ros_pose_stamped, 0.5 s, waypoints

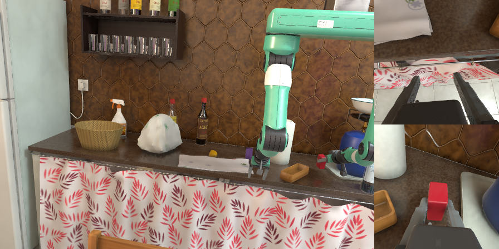R 429 -171 84, 86 18 -47, 25 -96 11, 30. L 188 199 40, 53 0 -85, 0 -100 0, 60. Base. Camera -1113 352 602, 96 16 -25, 18 -98 7
right_pose: {position: {x: 0.4292, y: -0.1714, z: 0.0836}, orientation: {x: -0.847, y: -0.138, z: -0.513, w: 0.021}}
right_gripper: {position: 0.0295}
left_pose: {position: {x: 0.1882, y: 0.1995, z: 0.0403}, orientation: {x: -0.961, y: 0.000, z: -0.275, w: 0.001}}
left_gripper: {position: 0.0595}
base: {forward: 0.0000, left: 0.0000, turn_left: 0.000}

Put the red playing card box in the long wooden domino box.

right_pose: {position: {x: 0.4090, y: -0.1318, z: 0.1187}, orientation: {x: -0.798, y: 0.026, z: -0.597, w: 0.085}}
right_gripper: {position: 0.0247}
left_pose: {position: {x: 0.1880, y: 0.1995, z: 0.0404}, orientation: {x: -0.961, y: 0.000, z: -0.275, w: 0.001}}
base: {forward: 0.0000, left: 0.0001, turn_left: 0.000}
